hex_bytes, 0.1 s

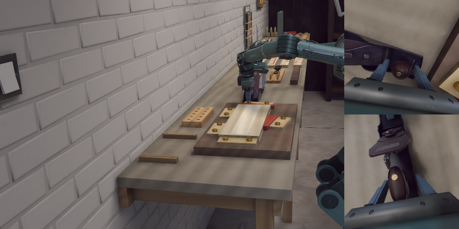R 406 477 2193, -12 90 -42, -96 1 29, 70. L 335 489 1973, 11 97 23, -23 25 -94, 66. Base. Camera 523, -2 27 96, 100 6 0

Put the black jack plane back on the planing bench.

80180679D8008008005C68037FF7AC80080080066D800800800
